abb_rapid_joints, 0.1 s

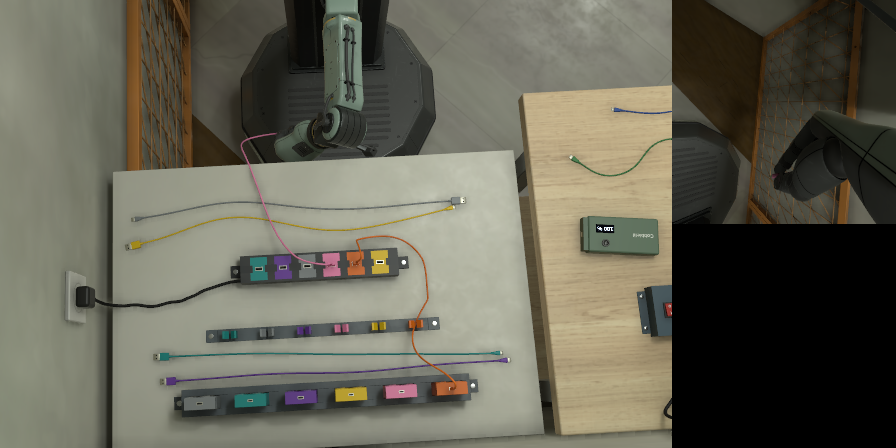R joints 2 -17 115 -32 -107 26, 272 -102 677, -65 -8 -76, 56 -73 -40, 0, tips 15 44 149, 23 60 150, 8 54 75, -13 52 68. Torso joints 583. Base. Camera 803 -51 2269, -20 1 -98, 5 100 0
MoveAbsJ [1.7,-16.8,115.4,-32.0,-106.9,26.1], vmax, fine, tool0;
g_MoveTo 0.0;
Set_thumb [15.3,43.9,149.0];
Set_index [22.9,60.2,149.7];
Set_middle [8.3,54.0,75.3];
Set_ring [-13.3,52.1,67.7];
Set_torso [583.1];
Set_base [0.0,0.0,0.0];

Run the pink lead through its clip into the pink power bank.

MoveAbsJ [5.0,-16.7,116.9,-29.5,-106.9,24.2], vmax, fine, tool0;
g_MoveTo 0.4;
Set_thumb [21.7,64.5,142.2];
Set_index [26.3,41.9,141.8];
Set_middle [8.3,53.6,75.4];
Set_ring [-13.3,52.1,67.8];
